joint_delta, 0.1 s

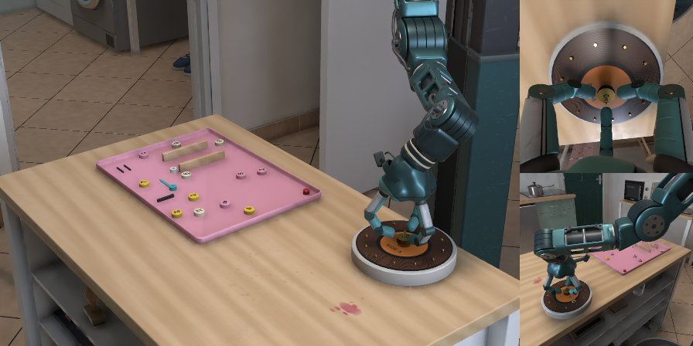R joints -84 34 52 -39 -92 -82, 200 457 45, -1 0 -100, -97 24 1, 35, tips 0 -26 136, 22 13 136, -22 13 136. Torso joints 761. Base. Camera 684 1746 860, -15 -88 -45, -98 18 -2

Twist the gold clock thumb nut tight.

R504420663518619222500t500501499i500500500m500500500 B500500500
